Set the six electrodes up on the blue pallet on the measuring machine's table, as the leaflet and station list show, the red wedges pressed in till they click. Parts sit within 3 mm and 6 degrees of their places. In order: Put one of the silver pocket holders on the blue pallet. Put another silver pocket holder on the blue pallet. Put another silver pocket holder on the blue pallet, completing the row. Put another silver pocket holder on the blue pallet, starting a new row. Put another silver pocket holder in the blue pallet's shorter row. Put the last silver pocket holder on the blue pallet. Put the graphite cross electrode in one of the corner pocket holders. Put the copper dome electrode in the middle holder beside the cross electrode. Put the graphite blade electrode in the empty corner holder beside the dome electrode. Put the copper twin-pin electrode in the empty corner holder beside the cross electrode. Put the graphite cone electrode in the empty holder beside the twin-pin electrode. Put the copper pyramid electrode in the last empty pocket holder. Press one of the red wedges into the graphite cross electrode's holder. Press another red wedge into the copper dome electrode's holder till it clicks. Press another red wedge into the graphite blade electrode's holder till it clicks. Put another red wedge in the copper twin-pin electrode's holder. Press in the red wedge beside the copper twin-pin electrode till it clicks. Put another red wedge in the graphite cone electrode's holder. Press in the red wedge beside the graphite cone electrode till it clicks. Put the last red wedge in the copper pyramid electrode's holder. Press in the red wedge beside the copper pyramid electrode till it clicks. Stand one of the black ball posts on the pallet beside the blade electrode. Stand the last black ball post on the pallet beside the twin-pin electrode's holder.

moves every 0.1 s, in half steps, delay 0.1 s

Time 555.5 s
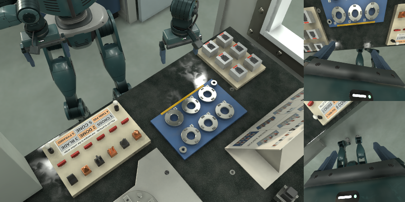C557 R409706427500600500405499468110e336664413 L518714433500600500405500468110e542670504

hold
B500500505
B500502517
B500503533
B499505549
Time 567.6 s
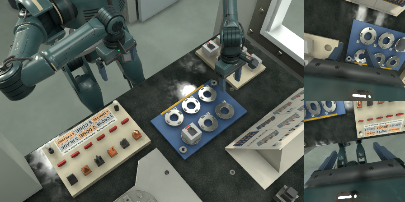C557 R467706416500600499425500434110e406664374 L568742424513598483421500439066e560680506

L574502587502500502500e511500574
L576500589502500504500e505494576
L574500589
L572504585504500502500
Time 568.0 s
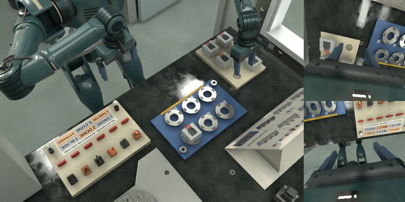C557 R467706416500600499425500434110e406663374 L584743442511598484420499439066e562680523

L568504579
L555512564
L538516548
L521518525
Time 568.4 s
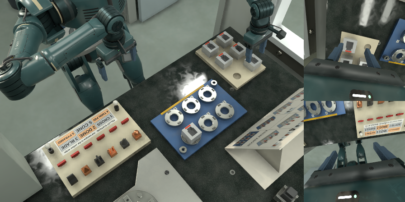C557 R467706416500600499425500434110e406664374 L596745458511598486420500439066e562682534

L508516508
L500512500
hold
hold
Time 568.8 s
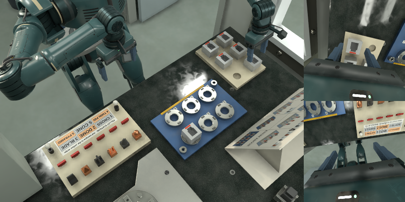C557 R467706416500600499425499434110e406664374 L598747460511598486420500439066e562683536

hold
L500514498
L500530498
L498544498
L498548500e502508492
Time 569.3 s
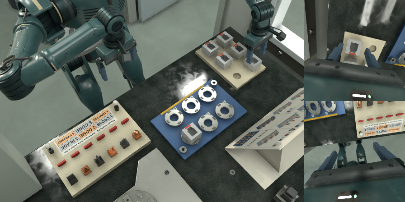C557 R467706416500600499425499434110e406664374 L598750459511598486420500439066e562684535

L500540500e502506490
L500524500
L500512500
L500506500
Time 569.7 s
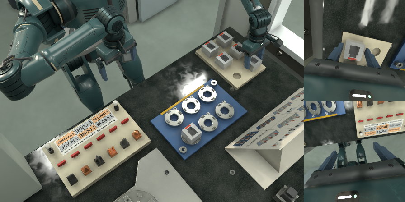C557 R467706416500600499425499434110e406664374 L598758459511598486421500439066e562686534

hold
L500500500500500500460
L500498500500500500460
L500500500500500500460
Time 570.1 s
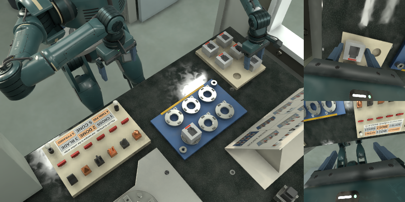C557 R467706416500600499425499434110e406664374 L598759459511598486421500439063e562686534

L500500500500500500460
L500500500500500500490
L500500500502500500490
L500500500500500500490
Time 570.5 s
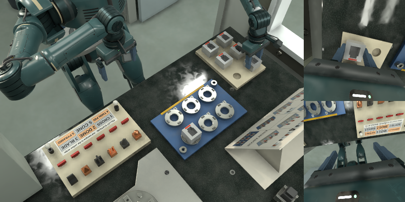C557 R467706416500600499425499434110e406664374 L598759459511598486421500439051e562686534

hold
hold
hold
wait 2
L500482500
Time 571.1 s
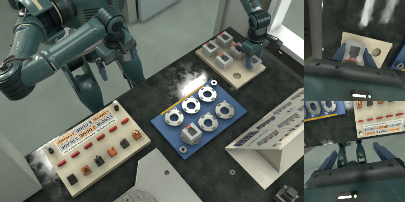C557 R467706416500600499425499434110e406664374 L598759459511598486421500439051e562686534

L498460498
L494436490500500500500
L483424479
L468436455
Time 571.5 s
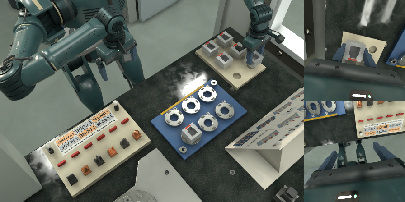C557 R467706416500600499425499434110e406664374 L597750458511598486421500439051e562684534

L451462434
L440484419e501486442
L436494415
L434498415
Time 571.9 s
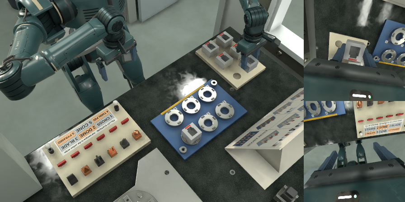C557 R467706416500600499425499434110e406664374 L586743444511598486420500439051e562681526

L432498413
L434498415
L434498411e482496417
L434498411e476492413
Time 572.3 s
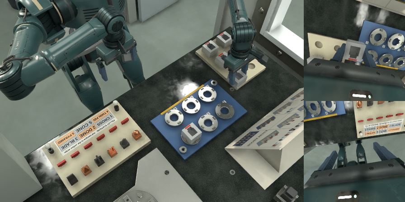C557 R467706416500600499425499434110e406664374 L572743426511598486421500439051e561681510

L434496413
L432496413
L434498415
L436500417
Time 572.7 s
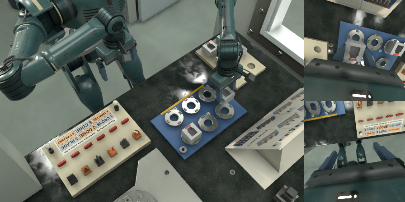C557 R467706416500600499425499434110e406664374 L558743407510599486420500439051e555680492

L441502423
L453508440
L468514459e468506459
L485516479e483502479
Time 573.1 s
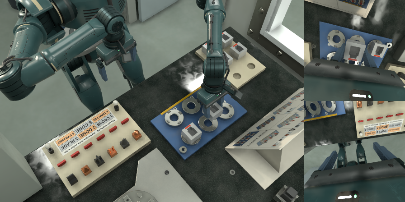C557 R467706416500600499425499434110e406664374 L547744393511599486421500439051e545683476

L496514494
L500510500
hold
hold
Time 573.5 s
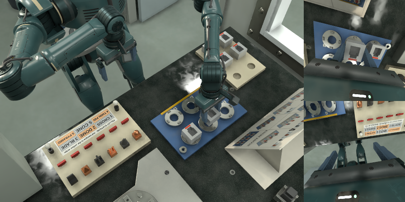C557 R467706416500600499425499434110e406664374 L545747391510598486420500439051e542684474

hold
L500512502
L502524502
L502534502
L500534500
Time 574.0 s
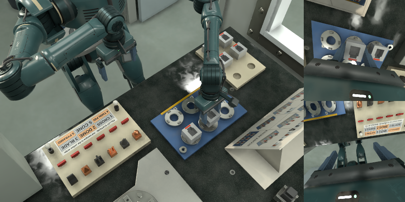C557 R467706416500600499425499434110e406664374 L546750391511598486421500439051e542685474

L498532500
L500524500500500500515
L500514500
L500506500
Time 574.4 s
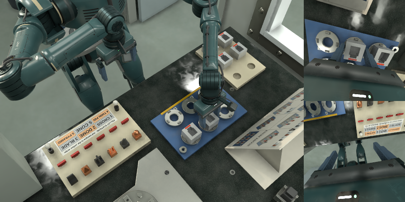C557 R467706416500600499425499434110e406664374 L546757391510598486421500439061e541689473

hold
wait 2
L500494500
L500486500
L500472500
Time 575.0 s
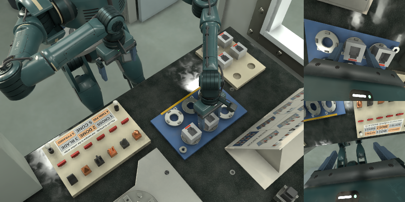C557 R467706416500600499425499434110e406664374 L546757391510598486420500439066e541689473

L500462504
L505450516
L511446534e532464535
L521456563502500502500e545466558
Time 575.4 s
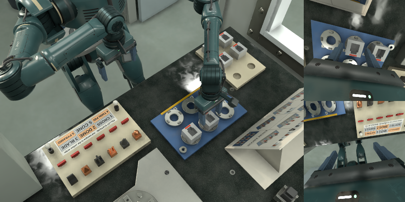C557 R467706416500600499425500434110e406664374 L546749393511598486420500439066e543685475

L528476589e553474578
L530492601504500504500
L533498603
L531500603504500504500
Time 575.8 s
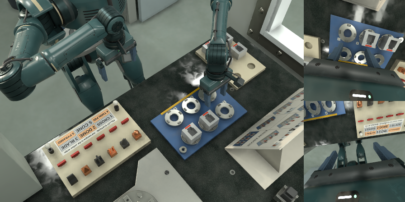C557 R467706416500600499425500434110e406665374 L552743412509599488420500439066e556680495

L533502605
L533502603504500502500
L533502603504500502500e518494595
L533502603504500504500
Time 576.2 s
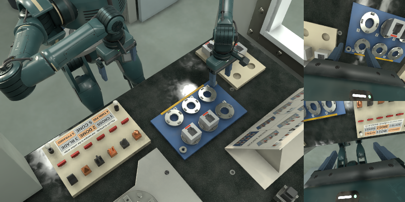C557 R467706416500600499425500434110e406664374 L559743433508599489420500439066e562680516

L533502605504500504500
L530508601506500504500
L528506593
L521512571
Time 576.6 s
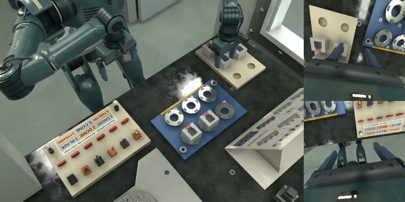C557 R467706416500600499425499434110e406663374 L565743452506599492420500439066e562680532

L514516547
L507518524
L502516508
L500510500
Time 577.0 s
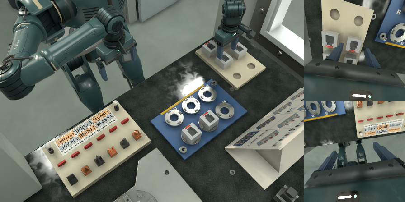C557 R467706416500600499425500434110e406663374 L568746463506600492420500440066e561681542

hold
L500502500
hold
hold
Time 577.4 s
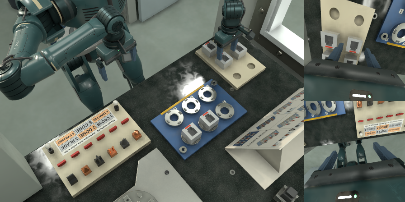C557 R467706416500600499425499434110e406663374 L568748463506600493420500439066e561682542

hold
L500512498
L502526498
L500542500
L500546500
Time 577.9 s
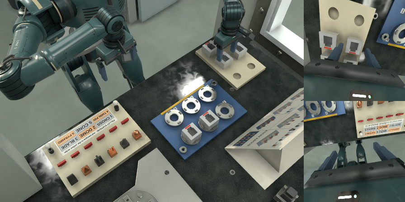C557 R467706416500600499425499434110e406663374 L569750463505600493420500439066e561683541

L500538500
L500526500
L500514502
hold
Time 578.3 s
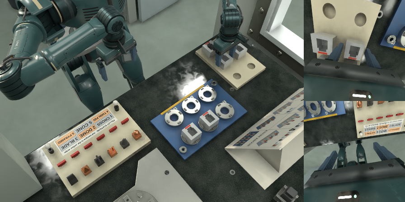C557 R467706416500600499425499434110e406663374 L569758463505600493420500439066e561685540

hold
L500500500500500500460
L500500500500500500460
L500500500500500500460
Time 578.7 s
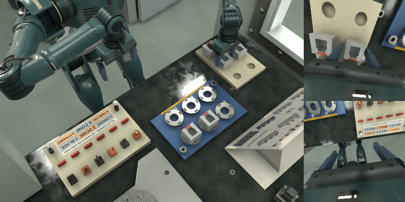C557 R467706416500600499425499434110e406663374 L569759463506600493420500439064e561686540

L500500500500500500460
L500500500500500500490
L500500500500500500490
L500500500500500500490
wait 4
L500482500
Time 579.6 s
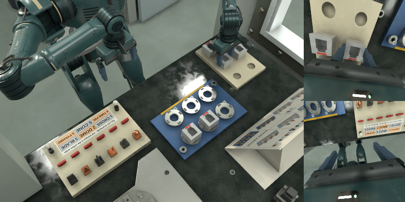C557 R467706416500600499425499434110e406663374 L569759463506600493420500439051e561686540

L500462498
L499436488500500500500
L497426476
Re500500500 L494438450e508476456
